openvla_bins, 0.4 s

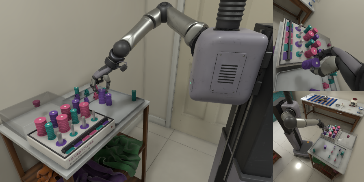R -155 -3 788, 0 89 45, -98 9 -17, 26, tips 13 20 104, 21 58 105, 5 59 105, -8 35 48. Base. Camera 521, 1 -89 -45

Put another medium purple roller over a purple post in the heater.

88 147 66 128 128 129 36 128 128 128 128 128 128 128 128 128 128 128 128 128 128 128
